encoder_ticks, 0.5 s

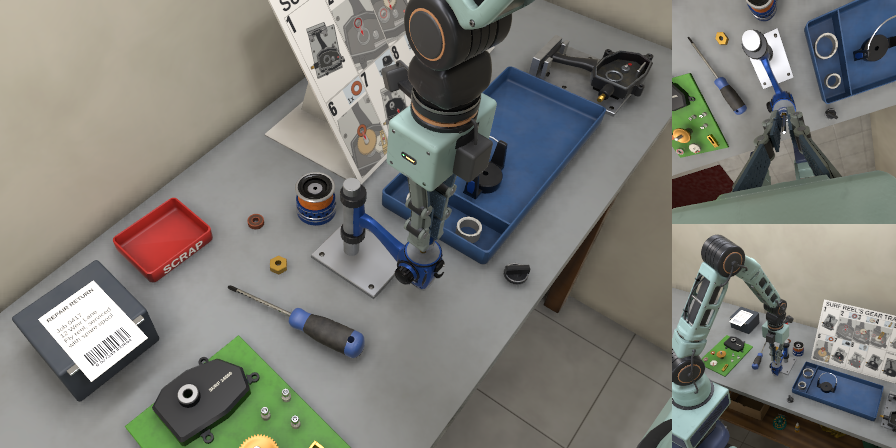R joints 27 25 10 125 -9 31 -10, 398 -123 144, 0 0 -100, -1 -100 0, 13. Torso joints 441. Base. Camera 138 285 746, 44 -44 -78, -72 -69 -2
2359,2337,2164,3467,1947,2396,1935,13,441,0,0,2048

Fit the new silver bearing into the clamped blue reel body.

2346,2383,2149,3465,1935,2354,1946,13,440,0,0,2048
